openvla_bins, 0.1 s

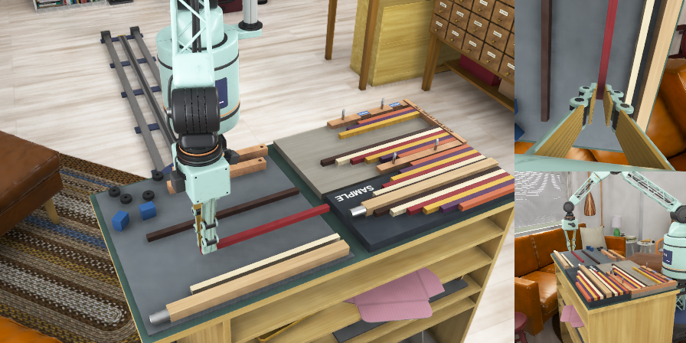R -114 155 1193, 0 80 61, 44 54 -71, 14. Camera 927, 0 -79 -61

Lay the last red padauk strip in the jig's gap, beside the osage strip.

138 115 136 128 128 128 12
